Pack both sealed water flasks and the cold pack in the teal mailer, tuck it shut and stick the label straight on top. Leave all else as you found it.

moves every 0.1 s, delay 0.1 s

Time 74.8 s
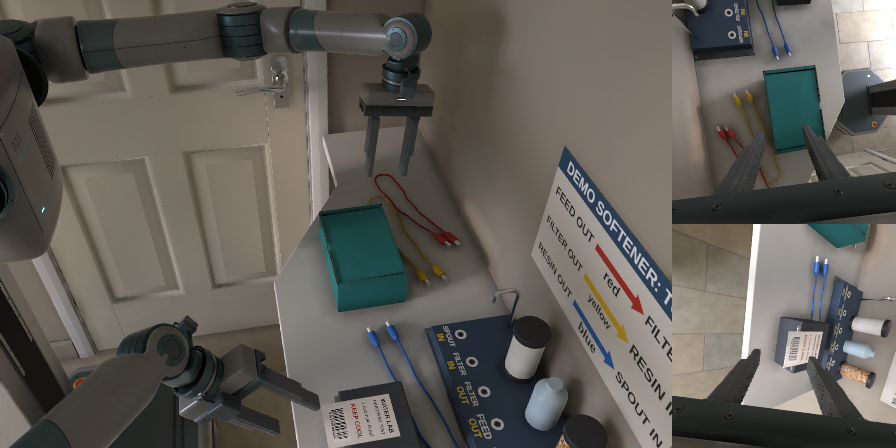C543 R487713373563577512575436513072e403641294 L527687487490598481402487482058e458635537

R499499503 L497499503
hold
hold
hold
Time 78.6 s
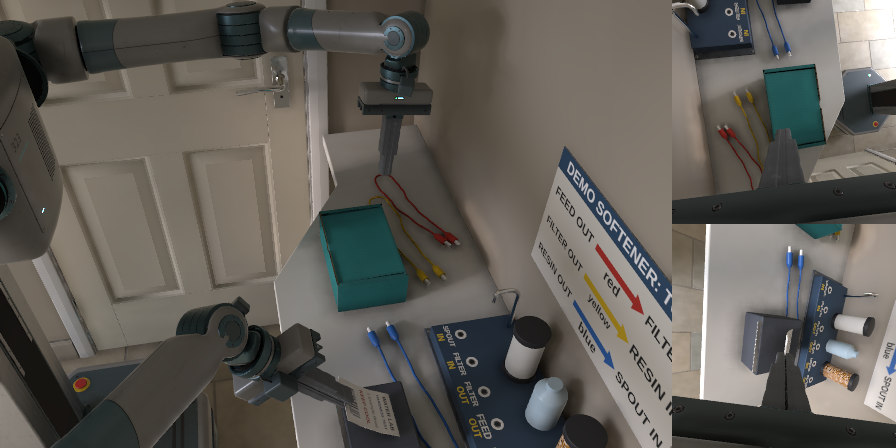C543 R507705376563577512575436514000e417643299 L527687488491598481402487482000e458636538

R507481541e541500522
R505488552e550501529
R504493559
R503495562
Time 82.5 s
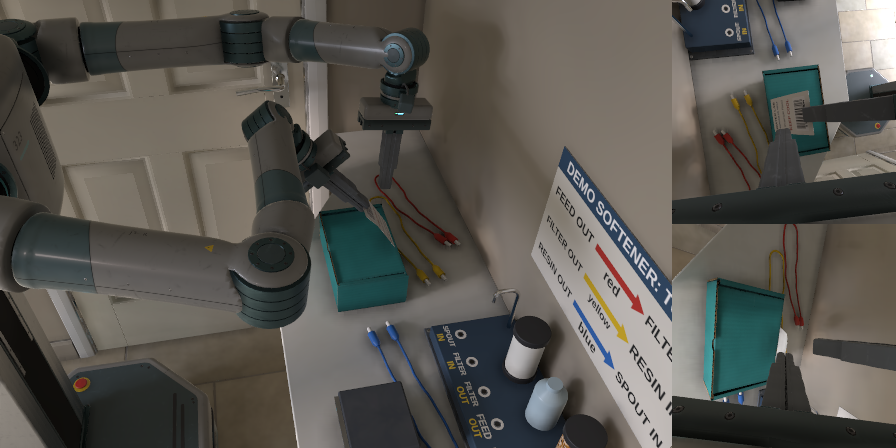C543 R517699477563576512575436514000e479649385 L527695485491598481402487482000e458641537

R490512499 L497524489500500500500e501512490
R488510498 L497523489e501509490
R487510498 L497523490e501512489
R487510498 L498522491e501512489
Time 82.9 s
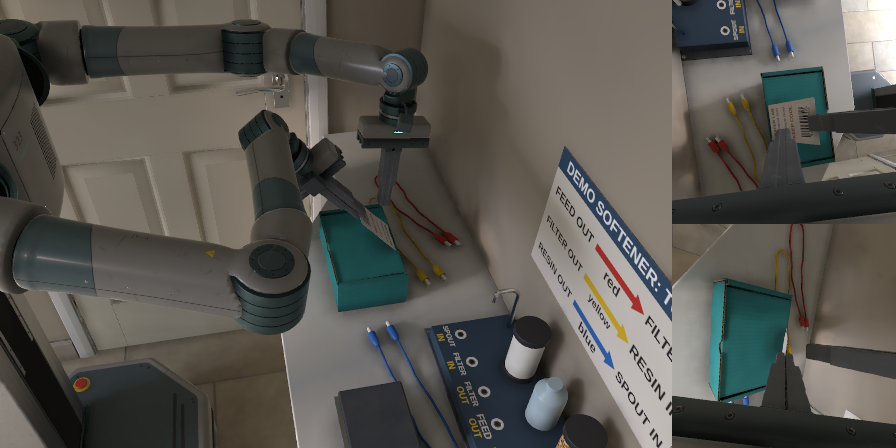C543 R515703477563576512575436514000e479651384 L527702482491598481403487482000e458644535

R488511498 L498521492
R488511498 L498519494
R489511498 L498518495
R490512499 L498517496
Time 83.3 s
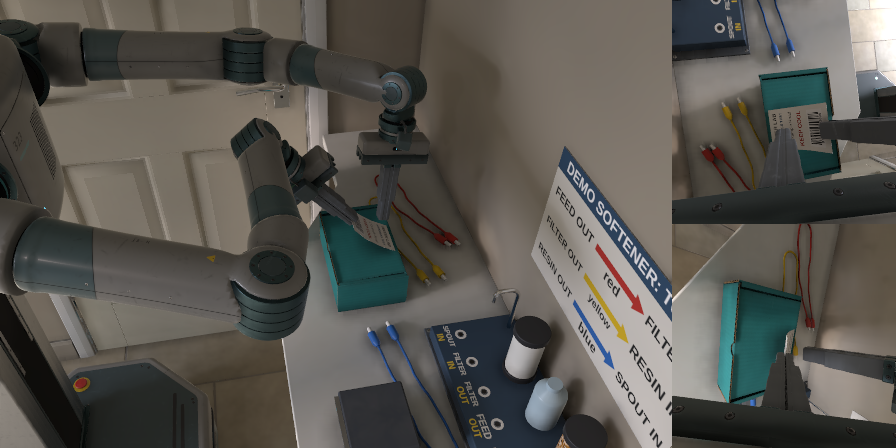C543 R511706476563576512575436514000e479654384 L527709479490598481403487482000e458648533

R491513499 L498516496
R492514499 L499515497
R492514499 L499515498
R493514499 L499514498
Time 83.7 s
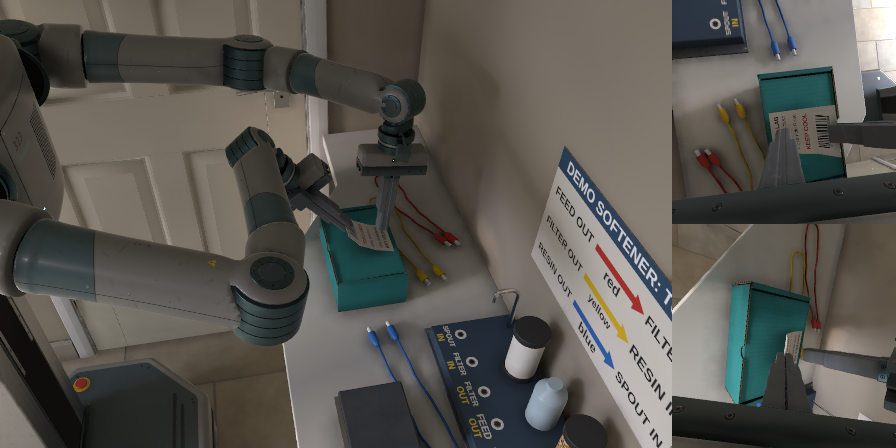C543 R509711475563576512575436514000e478657384 L526714478490598481403487482000e458651532

R494514499 L498513499
R496513500 L498511499
R497511500 L498509500
L499508500
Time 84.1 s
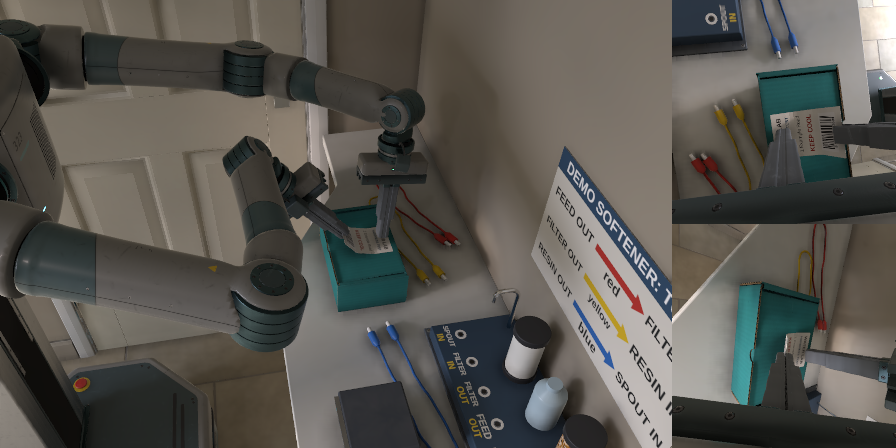C543 R507715475563576512575436514000e478660384 L526719477490598481403487482000e458653531

R498503500 L499507500
L498507500
L498507500
hold
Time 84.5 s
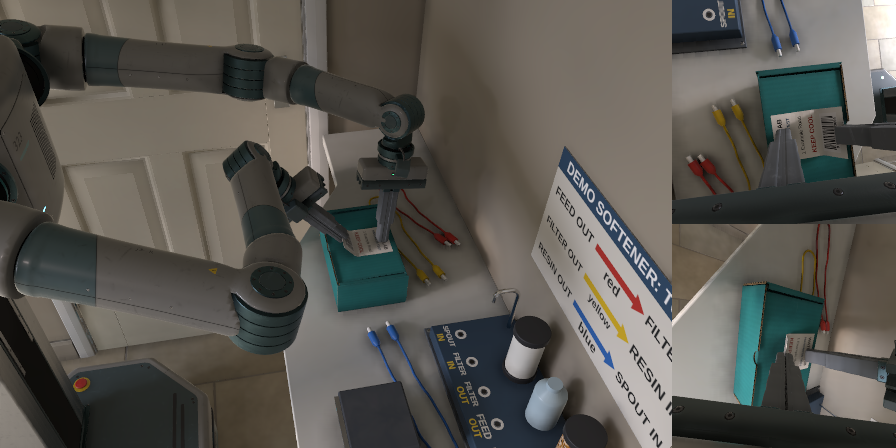C543 R507717475563576512575436514000e477661384 L527722477491598481403487482000e457655531

hold
hold
R499499500500500500512
hold
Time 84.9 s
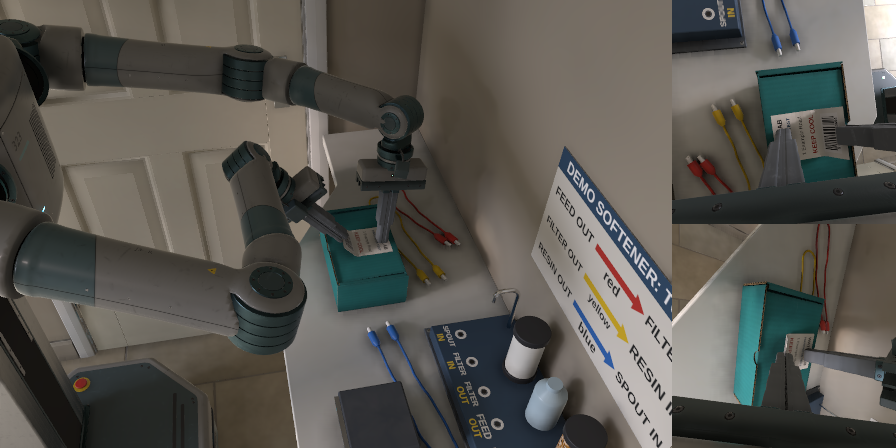C543 R507717475564576512575435514000e477661384 L527722477491598481403487482000e457655531

hold
hold
R495498499
R489498498
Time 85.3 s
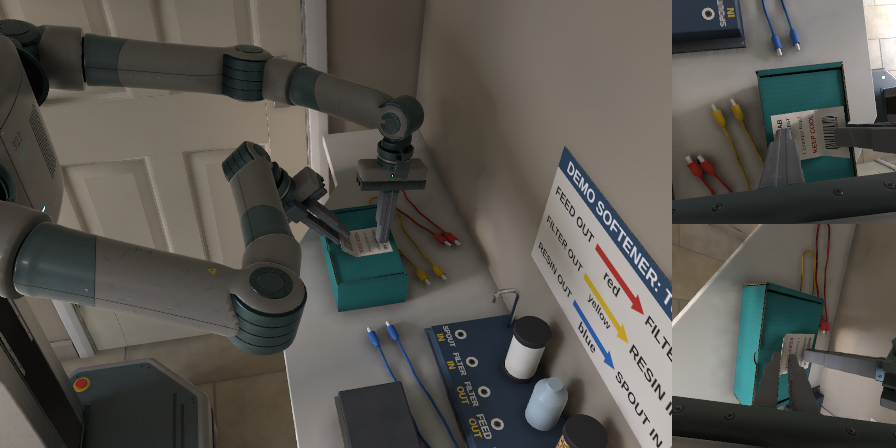C543 R507717475563576512575435514012e477661384 L527722477491598481403487482000e457655531

R483498497
R479498496
R487497498
R504497501
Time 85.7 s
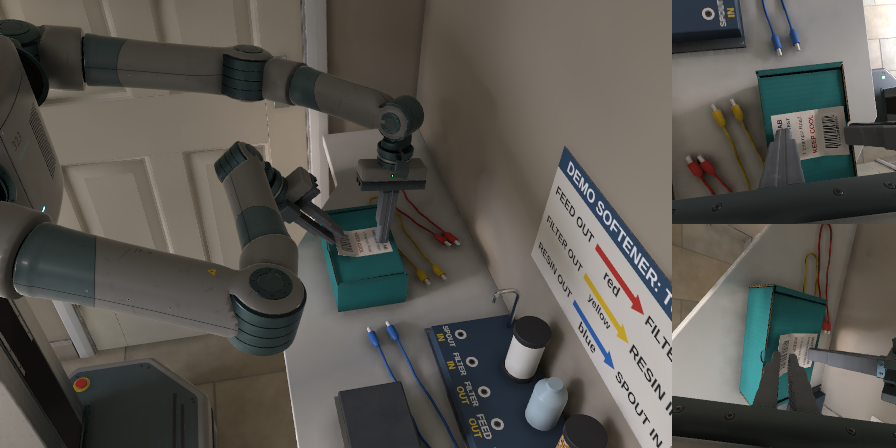C543 R503717474564576512575435514012e477662384 L527722477491598481403487482000e457655531

R521497504
R533497507
R538499508
R540502508
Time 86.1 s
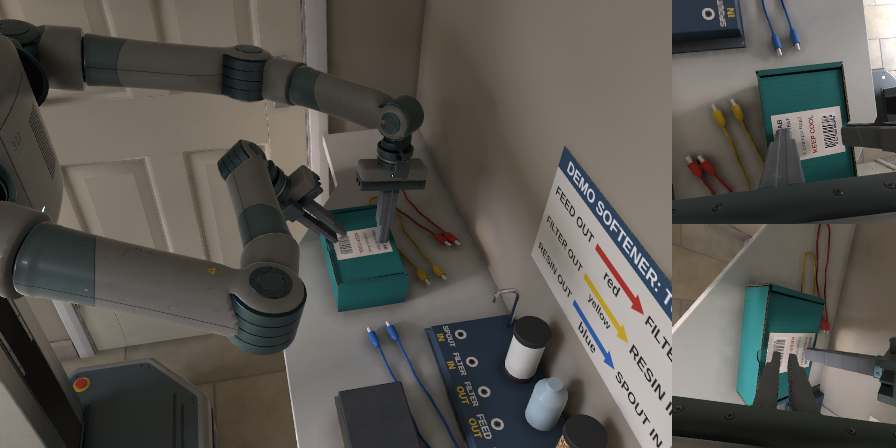C543 R507716475563576512575435514012e477661384 L527722477491598481403487482000e457655531

R536506506
R527510504
R516510503
hold
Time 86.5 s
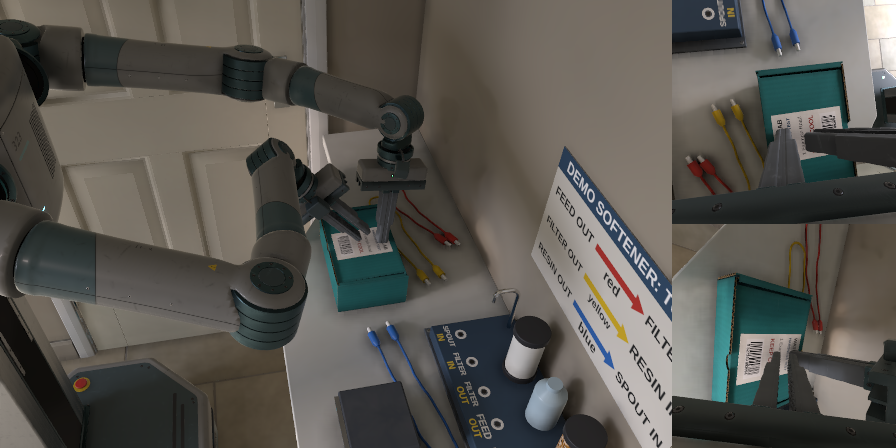C543 R518718477563577511575436514012e478660385 L527722477491598481403487482000e457655531

hold
hold
hold
hold
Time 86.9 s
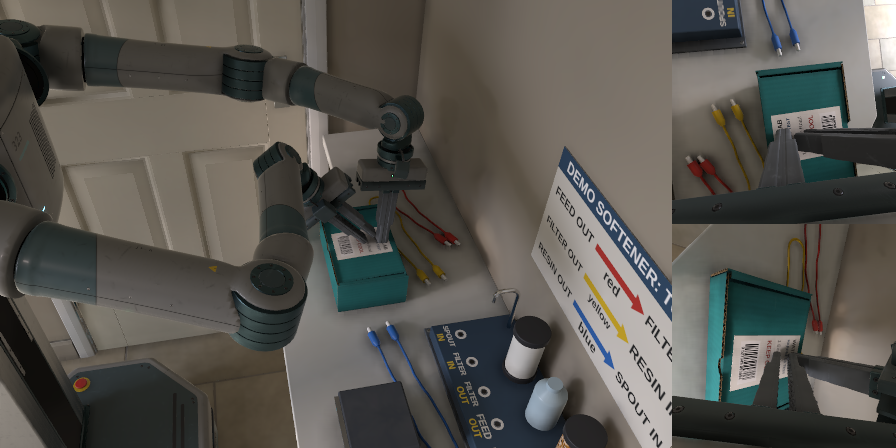C543 R520720478563576512575435514012e477661385 L527722477491598481403487482000e457655531

R500500500
R499501500
R494501499
R488501498
R484501497
R482501497
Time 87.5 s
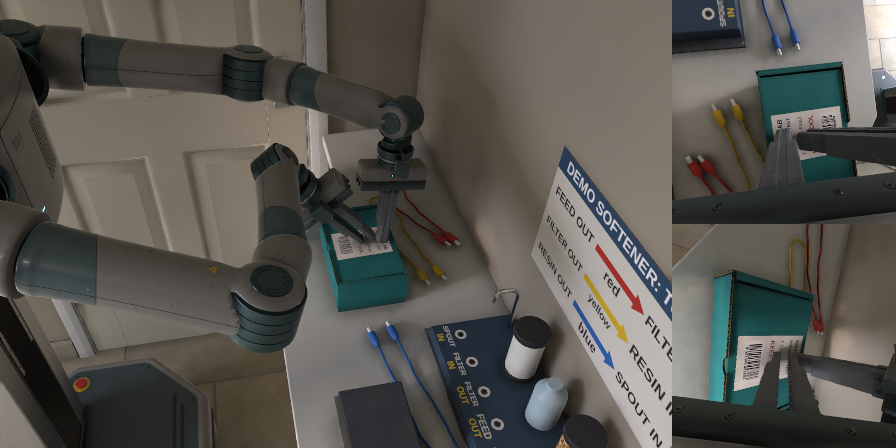C543 R518720477563576512575435514012e477662385 L527722477491598481403487482000e457655531

R482501496
R481501497
R481501496
R481501497
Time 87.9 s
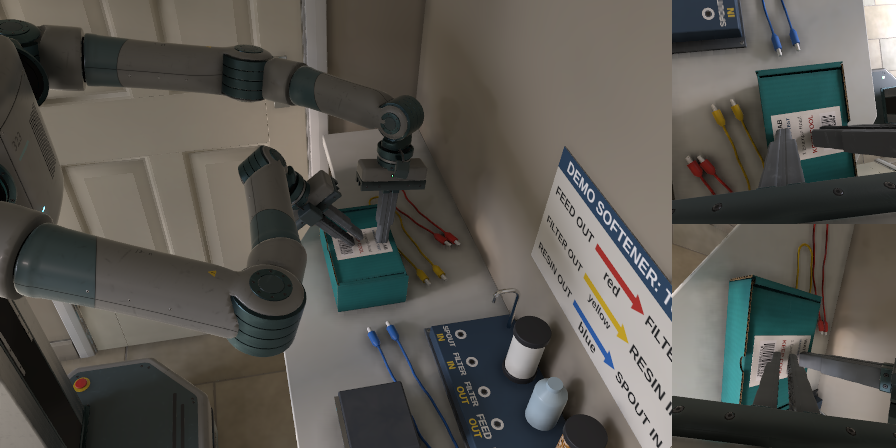C543 R512720476564576512575435514012e477663384 L527722477491598481403487482000e457655531

R480501497
R481501497
R486501498
R491501499
